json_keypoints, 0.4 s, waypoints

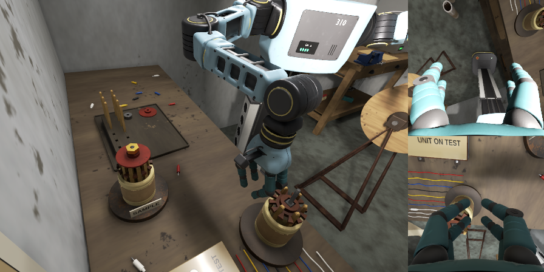R 551 -290 1031, 2 0 -100, -86 -51 -2, 18, tips 19 -17 131, 19 17 131, -19 17 131, -19 -17 131. L 421 151 1259, 0 0 -100, 0 -100 0, 112, tips 19 66 131, 19 -66 131, -19 -66 131, -19 66 131. Base. Camera 819 -469 1390, -76 13 -63, 7 99 11
{"right": {"points": [548.3, -289.9, 1150.6, 567.1, -280.1, 1031.0, 534.5, -299.2, 1030.3], "thumb": [18.6, -17.2, 131.3], "index": [18.6, 16.7, 131.4], "middle": [-18.6, 17.2, 131.1], "ring": [-18.6, -17.3, 131.0]}, "left": {"points": [420.5, 151.2, 1378.6, 420.9, 85.0, 1258.9, 420.9, 216.7, 1258.4], "thumb": [18.6, 66.1, 131.0], "index": [18.6, -66.1, 131.0], "middle": [-18.6, -66.1, 131.0], "ring": [-18.6, 66.1, 131.0]}, "base": [0.0, 0.0, 0.000]}

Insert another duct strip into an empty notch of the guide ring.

{"right": {"points": [438.3, -412.5, 1151.4, 455.3, -402.6, 1031.6, 422.8, -421.3, 1031.3], "thumb": [18.6, -17.1, 131.5], "index": [18.6, 16.6, 131.5], "middle": [-18.6, 17.3, 131.2], "ring": [-18.6, -17.2, 131.1]}, "left": {"points": [420.3, 150.6, 1378.7, 420.9, 84.5, 1258.9, 420.9, 216.2, 1258.6]}}
